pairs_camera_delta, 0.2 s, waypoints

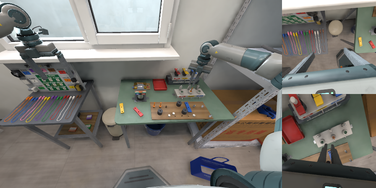R 386 -79 715, 0 71 71, 87 35 -34, 16. L -460 -97 521, 0 71 71, 99 -8 9, 128. Base. Camera 592, 0 -71 -71

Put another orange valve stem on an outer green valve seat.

R: position x=-64 y=+21 z=-18 rotation rx=-0.2 ry=-0.1 rz=+0.0 | L: position x=+0 y=+0 z=+0 | base forward=+0 left=+0 turn_left=+0.0
